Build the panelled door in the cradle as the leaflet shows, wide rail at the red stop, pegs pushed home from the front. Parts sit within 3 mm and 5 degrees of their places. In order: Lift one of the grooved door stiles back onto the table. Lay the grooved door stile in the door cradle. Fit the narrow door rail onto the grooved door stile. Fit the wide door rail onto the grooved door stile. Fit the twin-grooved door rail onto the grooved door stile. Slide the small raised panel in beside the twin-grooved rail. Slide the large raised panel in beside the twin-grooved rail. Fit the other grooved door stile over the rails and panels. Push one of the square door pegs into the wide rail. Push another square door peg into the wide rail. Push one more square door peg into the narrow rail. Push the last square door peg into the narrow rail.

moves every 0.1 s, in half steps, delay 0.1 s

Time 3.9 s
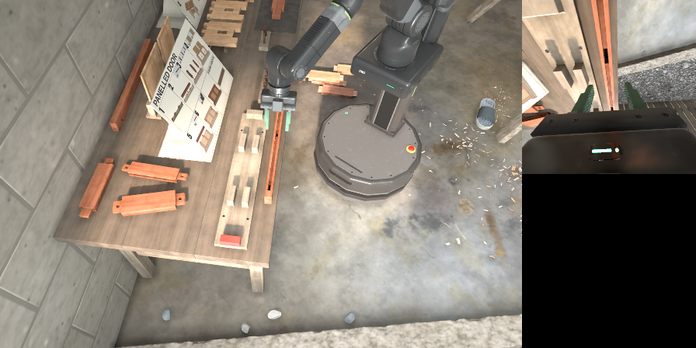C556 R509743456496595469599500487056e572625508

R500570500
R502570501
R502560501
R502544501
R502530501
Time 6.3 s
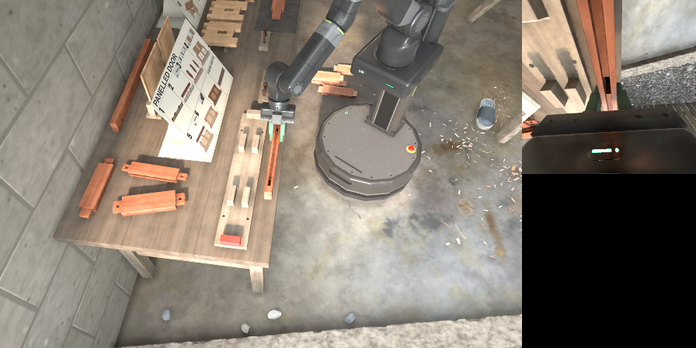C556 R508755456496595469599500487024e567632503

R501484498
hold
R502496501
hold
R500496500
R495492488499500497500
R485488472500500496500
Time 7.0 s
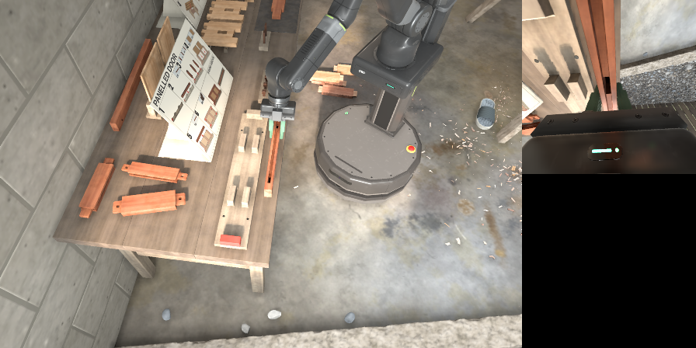C556 R508753456496595469599500487024e569630504

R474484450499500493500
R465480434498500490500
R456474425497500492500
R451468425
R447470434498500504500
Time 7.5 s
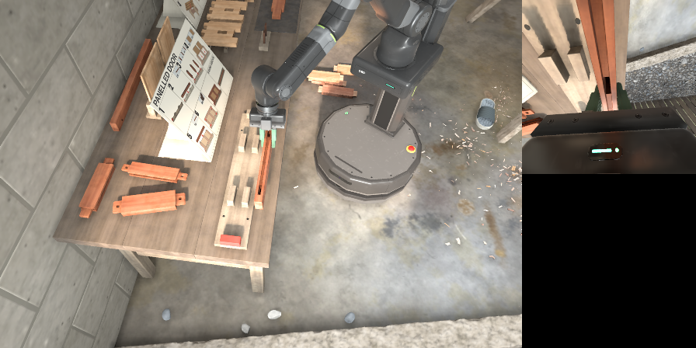C556 R500749442503595469599493487024e564639499

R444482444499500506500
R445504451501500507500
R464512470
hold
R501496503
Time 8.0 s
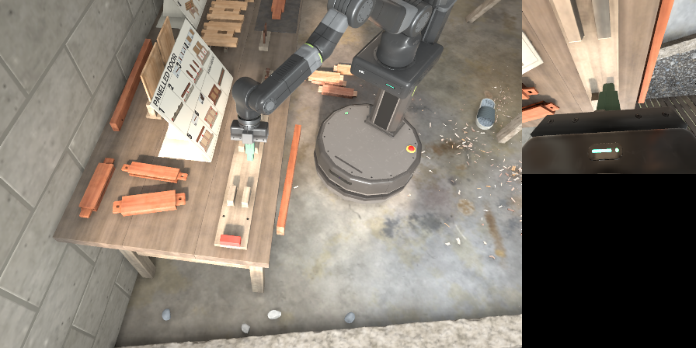C556 R486747427499595470599497487000e559653491

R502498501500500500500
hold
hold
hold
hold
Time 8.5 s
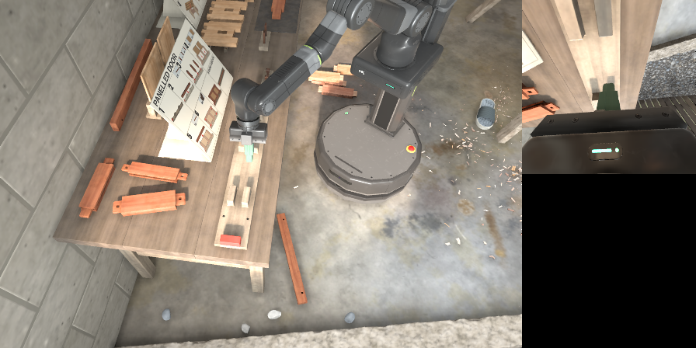C556 R486747427499595470599497487000e558653491

hold
hold
R517500507500498500500
R536504514502496501511
R561512521504492502500
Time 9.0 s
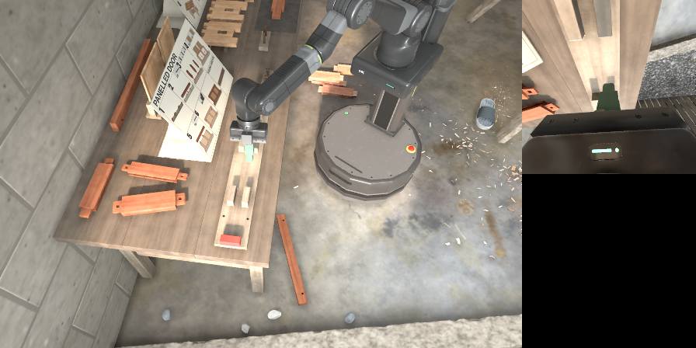C556 R487747427500595470599496488000e559652491

R580518524506490501529
R593522529506488501500
R599522531506488501521
R600524534506488501500
R600524534506488501517
